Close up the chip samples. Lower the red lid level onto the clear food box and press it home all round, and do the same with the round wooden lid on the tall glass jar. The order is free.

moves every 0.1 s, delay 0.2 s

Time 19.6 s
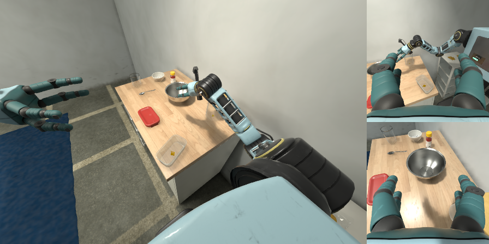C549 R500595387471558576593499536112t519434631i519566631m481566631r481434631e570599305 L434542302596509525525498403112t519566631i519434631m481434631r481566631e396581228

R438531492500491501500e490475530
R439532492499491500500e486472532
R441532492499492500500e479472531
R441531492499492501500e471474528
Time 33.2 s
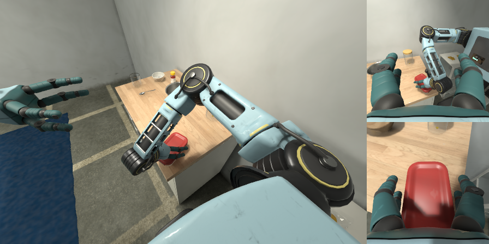C549 R487623323545562565582500443112t519434631i519566631m481566631r481435632e512545324 L434542302596509525525498403112t519566631i519434631m481434631r481566631e397581227

R488459481e485456483
R481457471e475452472
R478460466e473457467
R479468468e476465468
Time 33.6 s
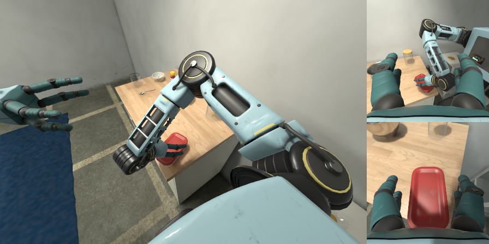C549 R483612318545562565582500443112t519434631i519566631m481566631r481435632e508533319 L434542302596509525525498403112t519566631i519434631m481434631r481566631e396581227

R484475475e482473472
R491485484e489482481
hold
hold
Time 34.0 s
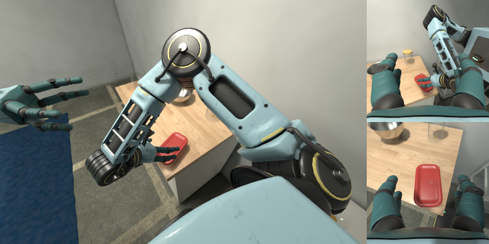C549 R477602309545562565582500443112t519434631i519566631m481566631r481435631e502523310 L434542302596509525525498403112t519566631i519434631m481434631r481566631e397581228

hold
hold
hold
hold
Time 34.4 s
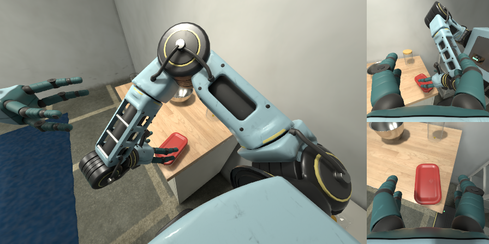C549 R477602309545562565582500443112t519434631i519566631m481566631r481435632e501522309 L434542302596509525525498403112t519566631i519434631m481434631r481566631e397581228

hold
hold
hold
hold
